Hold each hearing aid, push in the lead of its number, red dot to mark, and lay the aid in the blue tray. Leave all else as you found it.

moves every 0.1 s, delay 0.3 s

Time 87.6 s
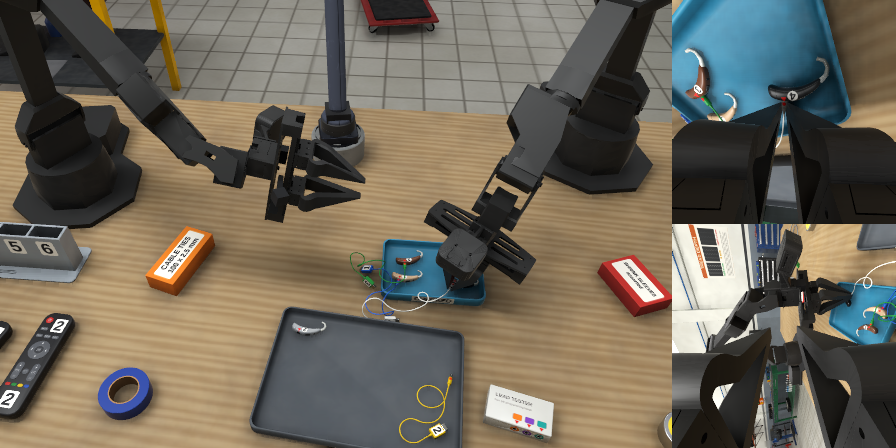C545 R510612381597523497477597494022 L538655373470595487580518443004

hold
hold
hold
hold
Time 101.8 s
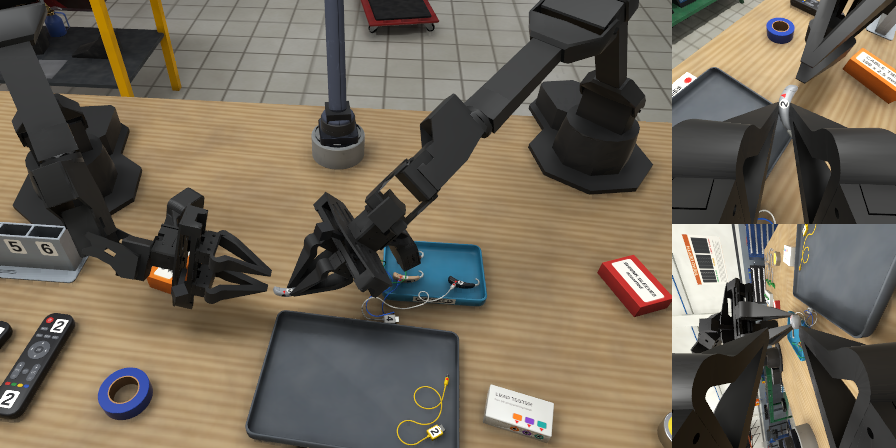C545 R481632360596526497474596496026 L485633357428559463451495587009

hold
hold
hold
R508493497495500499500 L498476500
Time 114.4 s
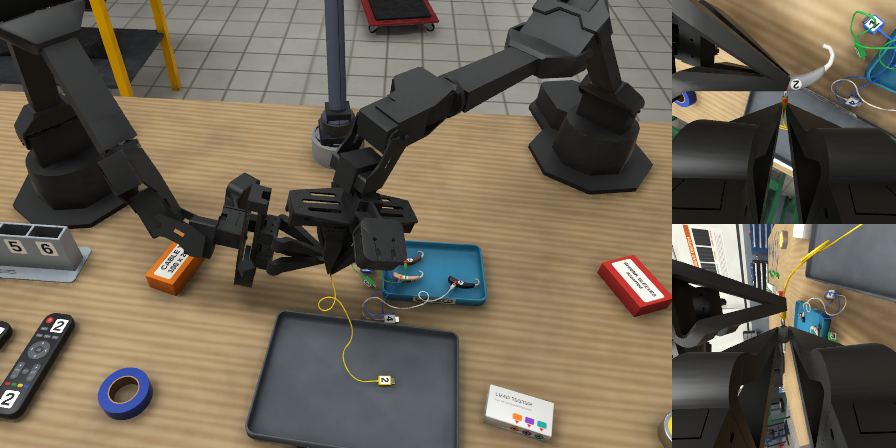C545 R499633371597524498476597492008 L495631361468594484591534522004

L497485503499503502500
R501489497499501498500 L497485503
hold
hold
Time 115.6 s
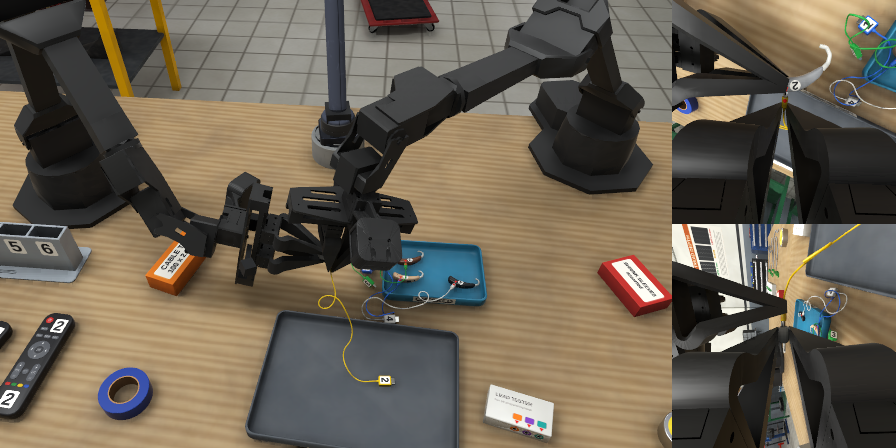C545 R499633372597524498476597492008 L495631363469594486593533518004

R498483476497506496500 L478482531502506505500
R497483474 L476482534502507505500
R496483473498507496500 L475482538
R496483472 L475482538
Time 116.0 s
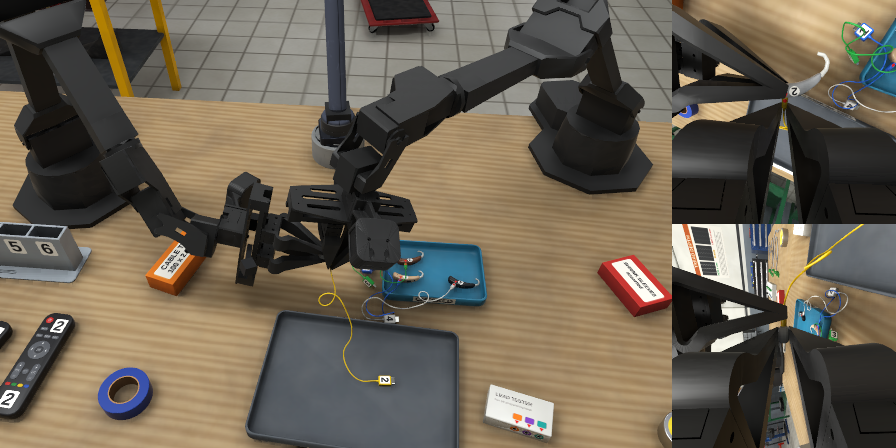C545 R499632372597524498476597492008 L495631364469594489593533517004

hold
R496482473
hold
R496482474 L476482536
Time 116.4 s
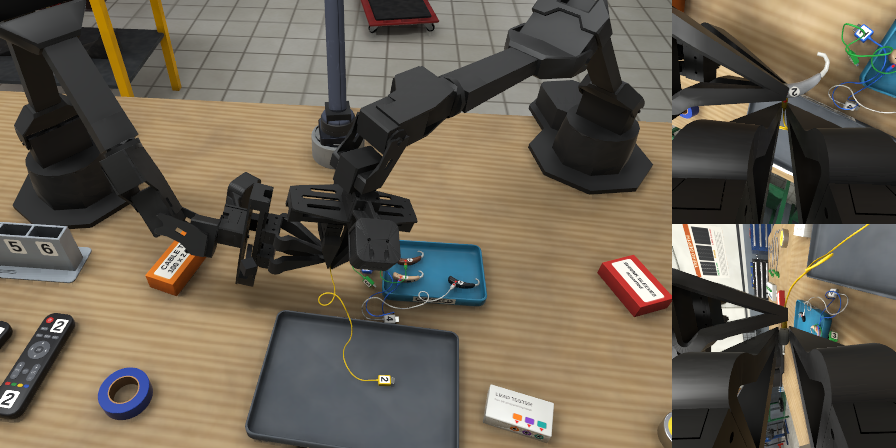C545 R499632371597524498476597491008 L495631364468594489593533518004

R498484479498505496500 L481481528501505504500
R500485486498503496500 L486481518500504504500
R501487492498502497500 L491481509499502504500
R502488497498500497500 L494481502498501503500
R502489500 L496482497497500503500
R503489502499499498500 L498482494
R503490503 L498483494
hold
L498483494497499504500
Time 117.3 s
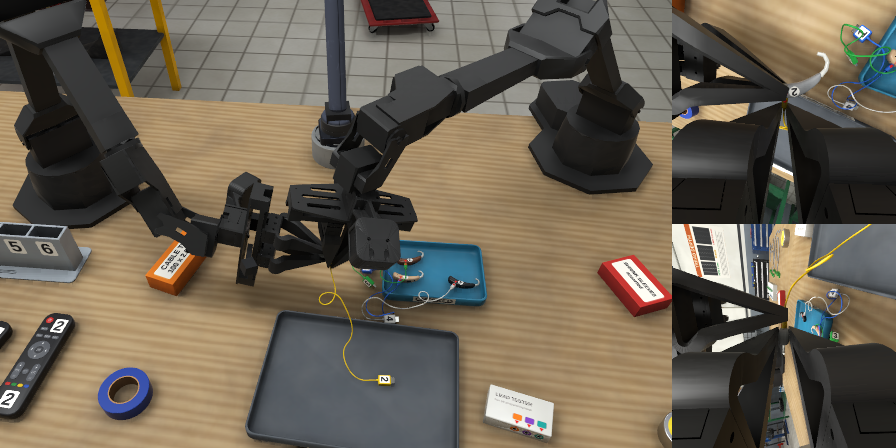C545 R499632371597523498476597491008 L495631364469594489593533517004

hold
hold
R503490504498499498513
R503490504
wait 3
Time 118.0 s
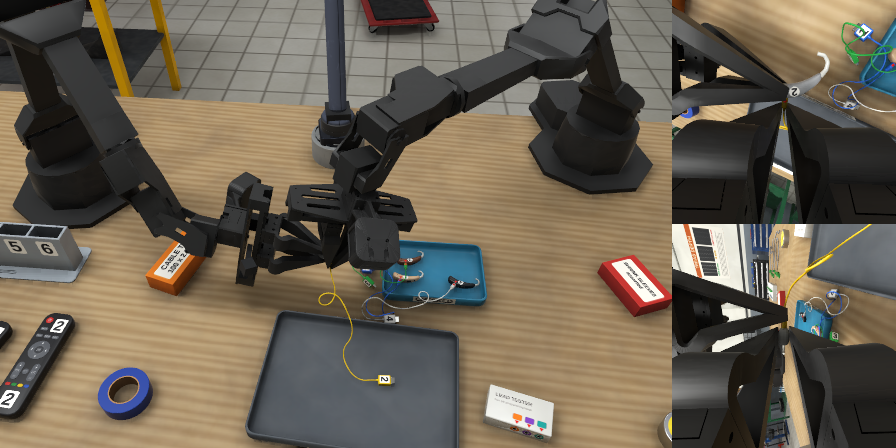C545 R500632372597524498476597491018 L495631363468594489593534517004

hold
R495487501
R488484501 L501483496
R479481501 L507483496497500503500
R473479499 L516484498496502503500
R476481499 L531486505493510500500
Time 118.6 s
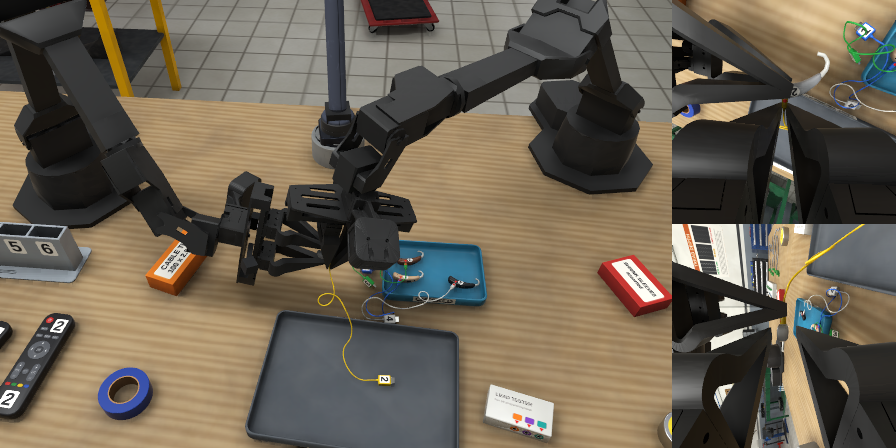C545 R499632373597524499476597491021 L495631363468594488593534517004

R482484499 L545490512490518497500
R489486500499500497500 L558497521488526494500
R493487500 L566504529487531492500
L570508533486533491500
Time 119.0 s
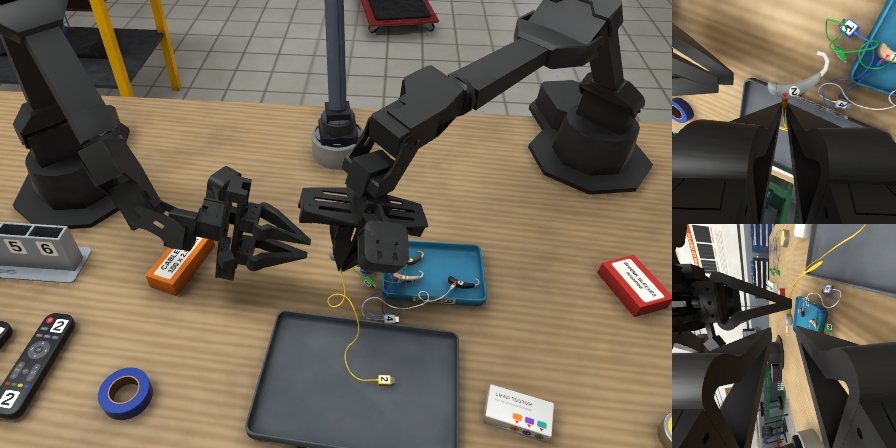C545 R491630373597524499476597491021 L502633365470595488595531507004

L570511533486533491500
L564515530487530491500
L555519525489526493500
L539526516493517495500
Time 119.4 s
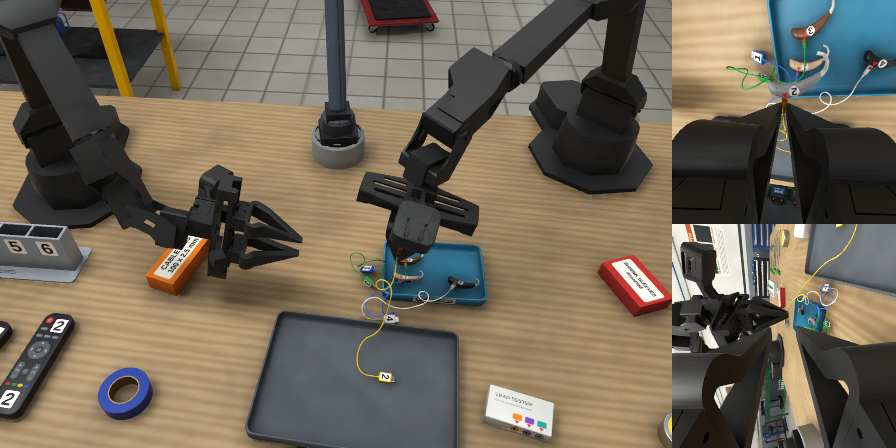C545 R490630373597524499476597491021 L523640376477596487593517467004

L523531508496509497500
L510524501
L504517499
L501510498
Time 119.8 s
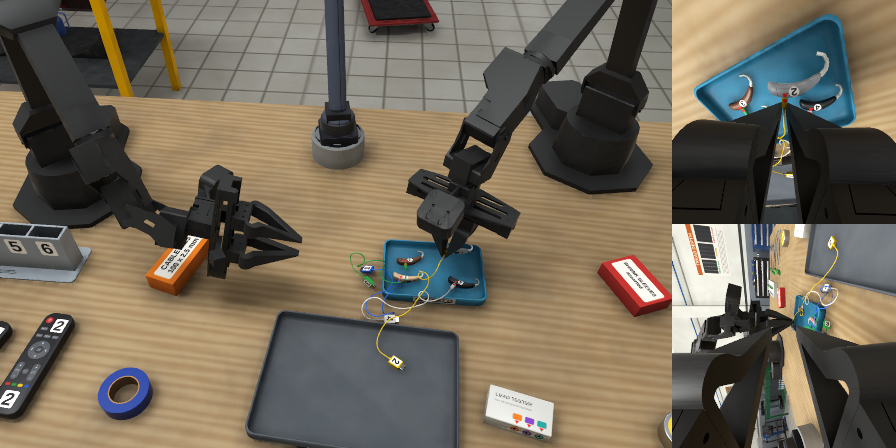C545 R490630373597524499476597491021 L538650384482597484584506446004

L500505498
hold
hold
hold
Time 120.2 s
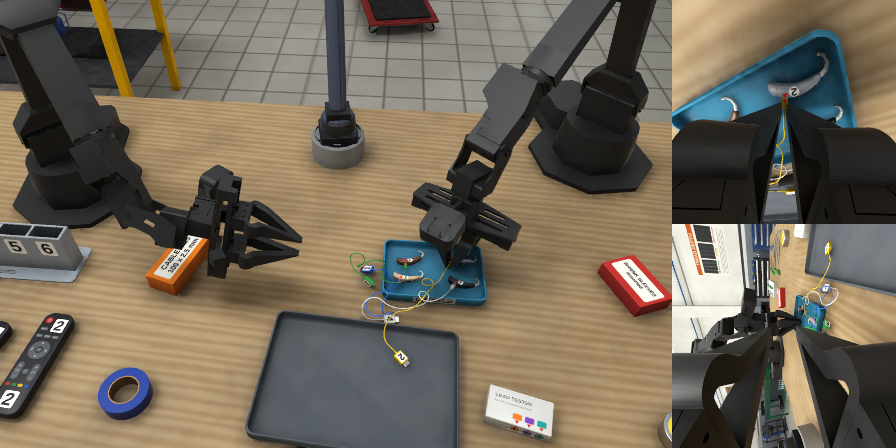C545 R490630373597524499476597491021 L538655384482597484583506445004

hold
hold
hold
hold
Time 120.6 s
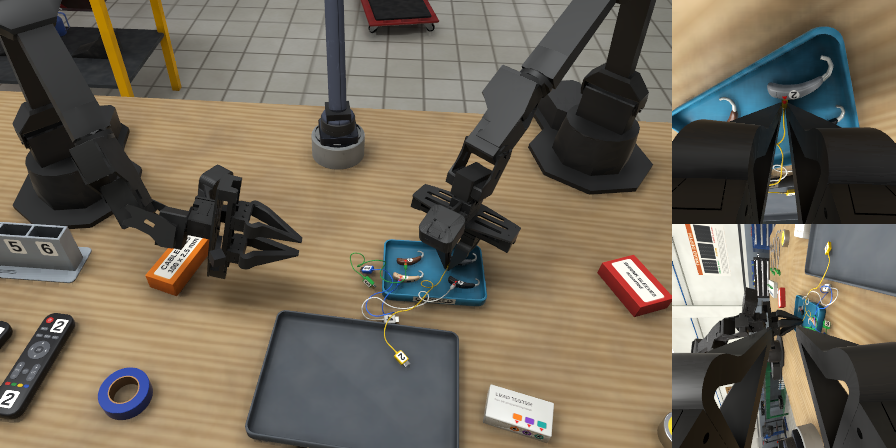C545 R490630373597524499476597491021 L538656384482597484583506445003

hold
hold
hold
hold
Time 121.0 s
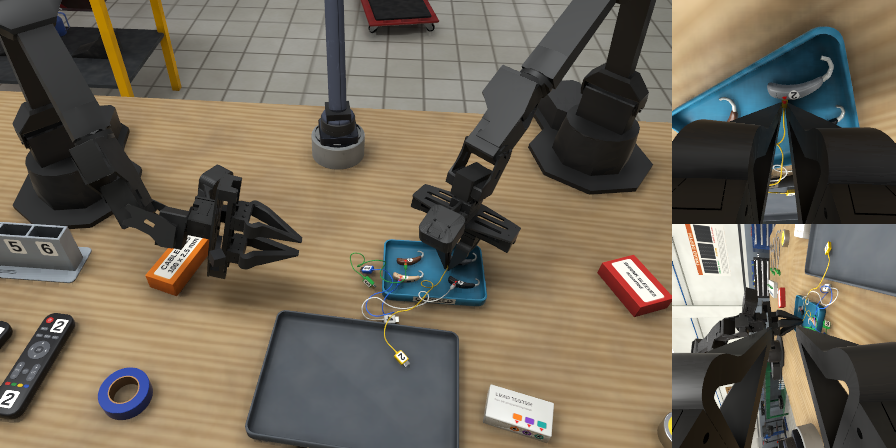C545 R490630373597524499476597491021 L538656384482597484583506445003

hold
L500498499500500500510
L500498499500500500509
hold
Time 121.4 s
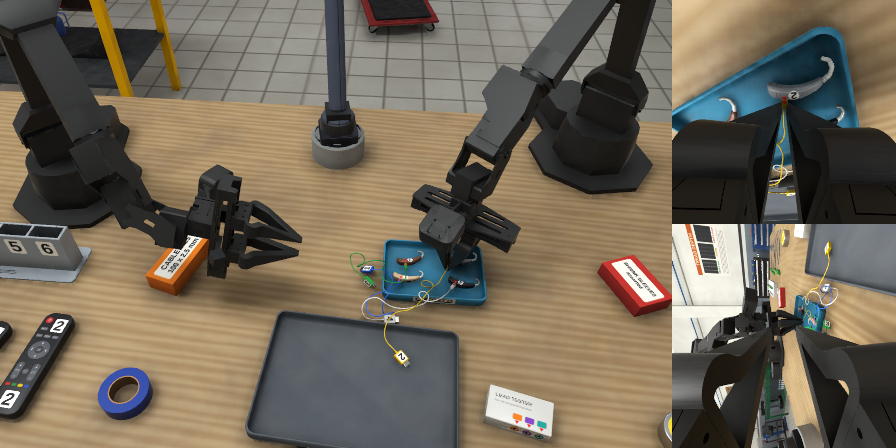C545 R490630373597524499476597491021 L538656384482597484583506445004

hold
hold
hold
hold
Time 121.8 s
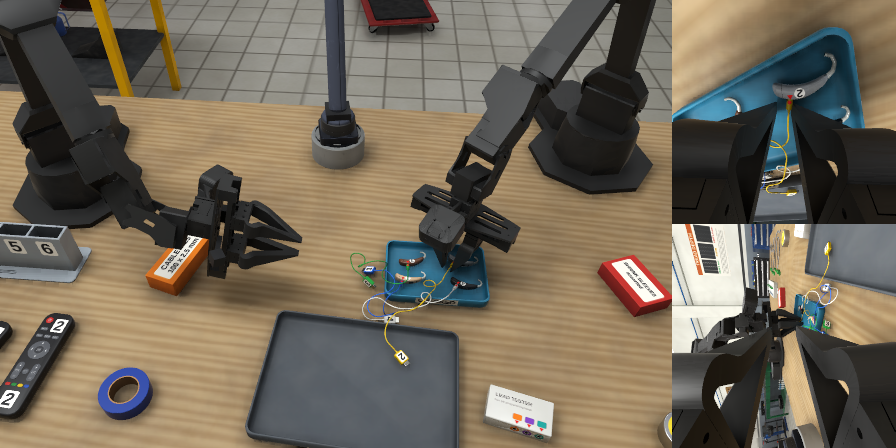C545 R490630373597524499476597491021 L538656384482597484583506445013

hold
R497483500 L496484498499501502500
R494479502499500498529 L493469498497501504500
R492477503 L494450500
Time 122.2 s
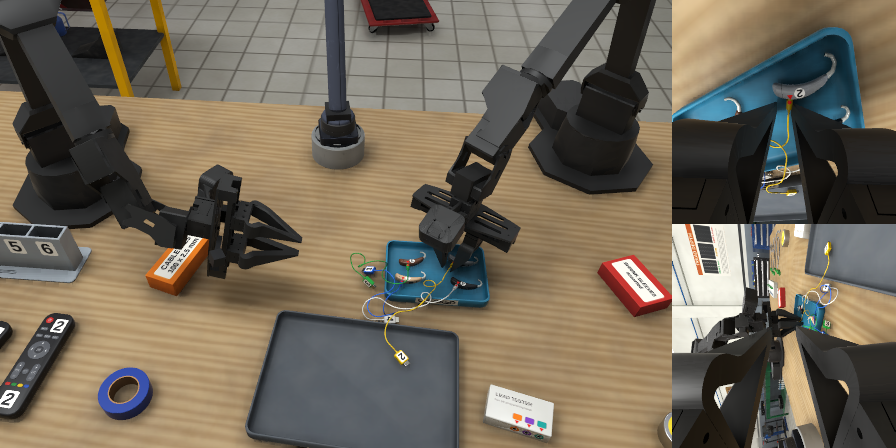C545 R490630373597524499476597491021 L538656384482597484583506445013

R493478502498501499500 L497433503494500507537
R494482500 L512431516490500511500
R496484499 L528437529486500515500
L542446541483500518500
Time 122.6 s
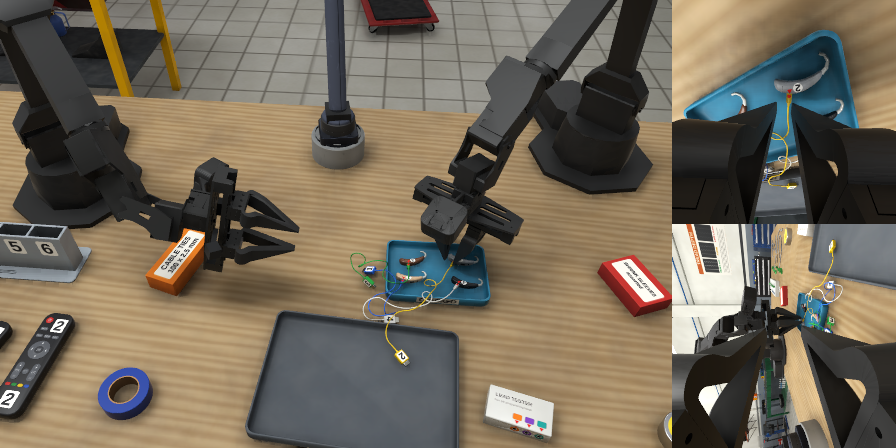C545 R488627374597524500476597491039 L539648385482597483583506444016

L545452544482500520500
L541459541483501519500
L535466535486501516500
L525476525490501512500
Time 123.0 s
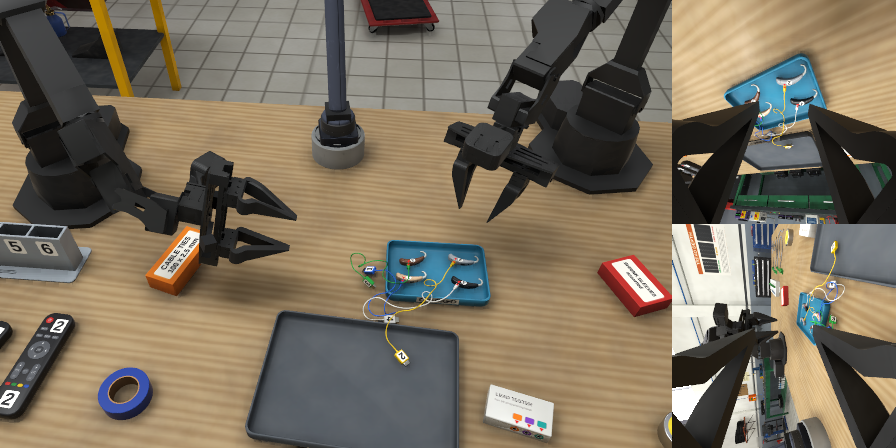C545 R487625375597524499476597491050 L550630395467589469582511444050

L516483517493501509500
L508489510
L504492506497501504500
hold
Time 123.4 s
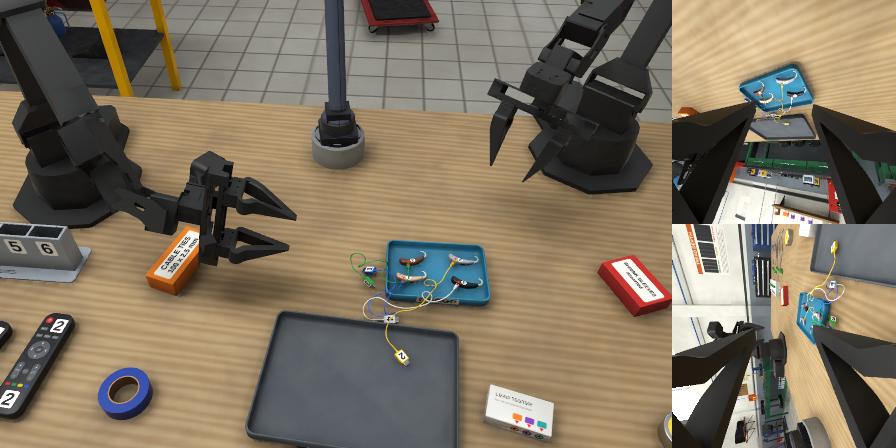C545 R487625375597524499476597491050 L560622404455579458580515442050

hold
hold
hold
hold
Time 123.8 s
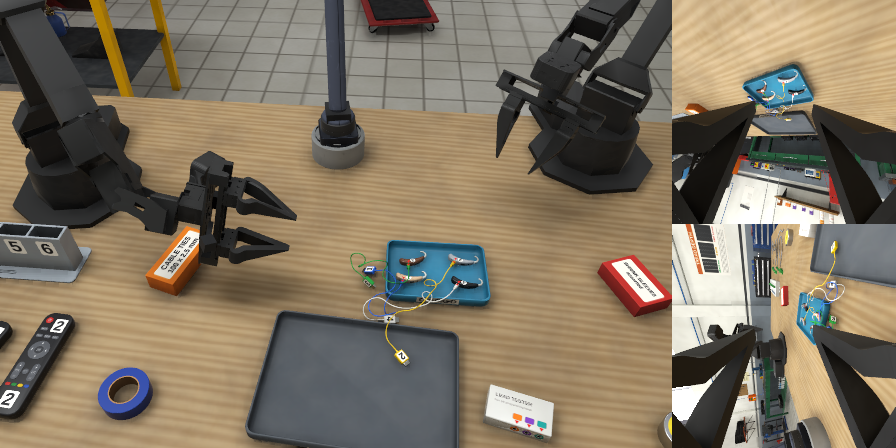C545 R487625375597524499476597491050 L561621406453577457579516441050

hold
hold
hold
hold
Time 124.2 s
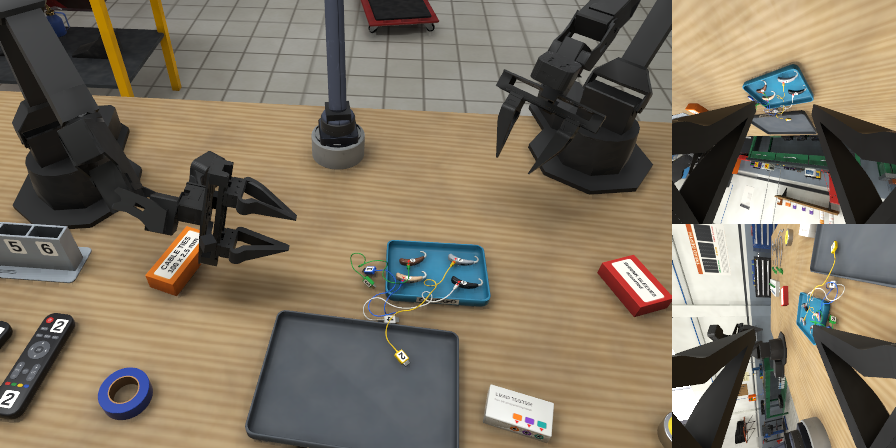C545 R487625375597524499476597491050 L561621406453577457579516441050

hold
hold
hold
hold
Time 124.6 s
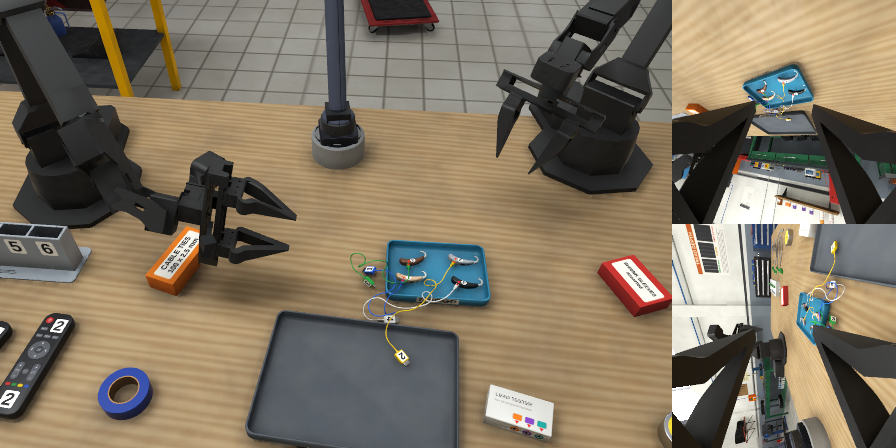C545 R487625375597524499476597491050 L561621406453577457579516441050

hold
hold
hold
hold
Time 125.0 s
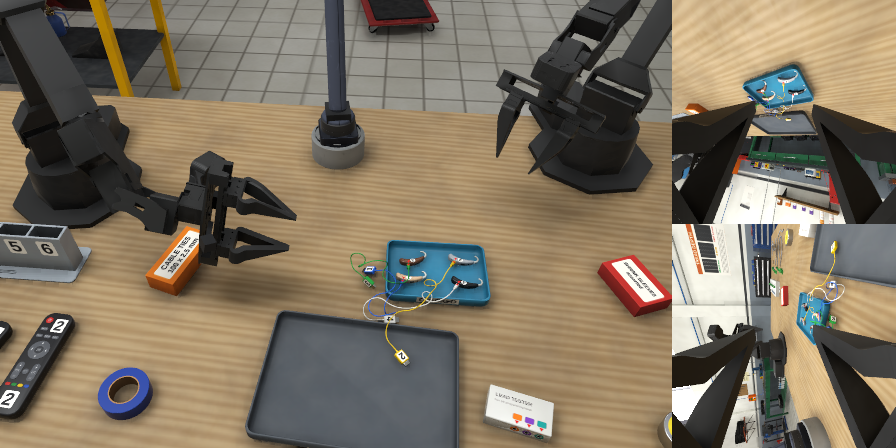C545 R487625375597524499476597491050 L561621406453577457579516441050

done
